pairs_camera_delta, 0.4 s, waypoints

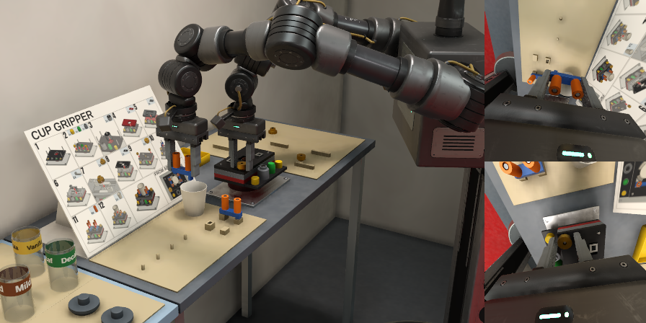R -1 6 1652, 0 92 38, -87 -19 45, 33. L -133 14 1486, 0 93 38, -85 -20 48, 55. Base. Camera 728, 0 -92 -38

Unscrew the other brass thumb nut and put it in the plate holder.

R: position x=+0 y=+0 z=+0 rotation rx=-0.4 ry=+43.9 rz=+18.0 | L: position x=+0 y=+0 z=+0 grip=-6 | base forward=+0 left=+0 turn_left=+0.0
